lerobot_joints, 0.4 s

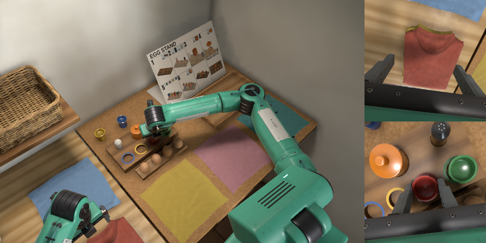R joints 90 30 -92 91 -108 85 -98, 687 -140 69, 30 -11 -95, -34 -94 0, 45. L joints 95 60 -80 121 100 -101 61, 477 281 169, -1 0 -100, 0 -100 0, 110. Torso joints 524. Base. Camera 90 266 1070, 44 -43 -79, -69 -72 1
{"right_j1.pos": 90.1, "right_j2.pos": 30.1, "right_j3.pos": -92.3, "right_j4.pos": 91.4, "right_j5.pos": -108.3, "right_j6.pos": 85.0, "right_j7.pos": -97.5, "right_grip.pos": 41, "left_j1.pos": 95.1, "left_j2.pos": 60.4, "left_j3.pos": -80.2, "left_j4.pos": 120.8, "left_j5.pos": 99.6, "left_j6.pos": -101.2, "left_j7.pos": 61.5, "left_grip.pos": 100, "t1.pos": 524.3, "forward.pos": 0.0, "left.pos": 0.0, "turn_left.pos": 0.0}

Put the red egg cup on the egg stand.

{"right_j1.pos": 89.8, "right_j2.pos": 30.1, "right_j3.pos": -92.5, "right_j4.pos": 91.2, "right_j5.pos": -108.6, "right_j6.pos": 84.5, "right_j7.pos": -97.5, "right_grip.pos": 35, "left_j1.pos": 95.1, "left_j2.pos": 60.4, "left_j3.pos": -80.2, "left_j4.pos": 120.7, "left_j5.pos": 99.6, "left_j6.pos": -101.2, "left_j7.pos": 61.4, "left_grip.pos": 100, "t1.pos": 524.2, "forward.pos": 0.0, "left.pos": 0.0, "turn_left.pos": 0.0}
